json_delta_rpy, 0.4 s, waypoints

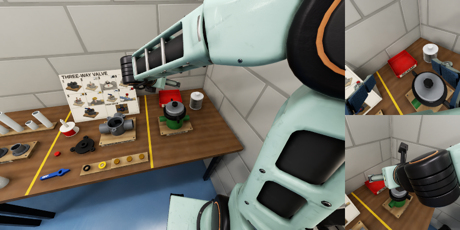R 523 262 300, 81 -10 -58, -16 -99 -5, 138. Camera 0 146 614, 69 9 -71, 13 -99 0

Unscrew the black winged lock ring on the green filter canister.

{"arm": {"position": {"x": 64.4, "y": 6.9, "z": -30.5}, "rotation": {"roll": 6.3, "pitch": -1.0, "yaw": 23.7}}}
